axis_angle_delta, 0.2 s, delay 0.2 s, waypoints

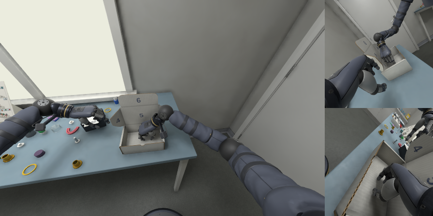R 495 40 16, 7 -1 -100, 2 100 -1, 14, tips 15 25 123, 17 66 123, 6 43 73, -10 41 65, -21 39 58. L 521 253 138, 4 -44 -90, -8 89 -44, 31, tips 15 -15 124, 15 -79 125, 6 -44 75, -10 -41 66, -21 -40 59. Base. Camera 130 -10 552, 76 -8 -65, -10 -99 0

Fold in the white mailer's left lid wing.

right position: 0.0 -0.1 -1.4; rotation: -0.95 0.14 -0.26 0.9; gripper: 5.5; thumb: 0.0 -2.0 0.1; index: -0.4 3.5 0.1; middle: 0.0 0.0 0.0; ring: 0.0 0.0 0.0; little: 0.0 0.0 0.0
left position: 0.2 0.1 -0.2; rotation: 0.83 0.54 -0.18 0.5; gripper: 3.2; thumb: 0.0 0.0 0.0; index: 0.0 0.0 0.0; middle: 0.0 0.1 0.1; ring: 0.0 0.0 0.0; little: 0.0 0.0 0.0
base: 0.0 0.0 0.0
